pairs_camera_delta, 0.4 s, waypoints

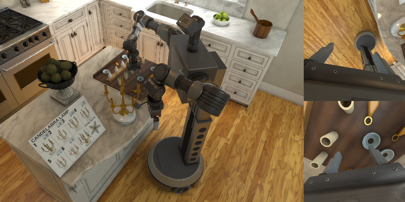R -152 -219 1949, -3 69 73, 96 -19 22, 76. L 5 88 1158, -4 69 73, -21 -71 67, 110. Base. Camera 1341, 4 -69 -73

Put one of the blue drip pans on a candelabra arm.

R: position x=+54 y=-9 z=+16 | L: position x=+0 y=+0 z=+0 | base forward=+0 left=+0 turn_left=+0.0
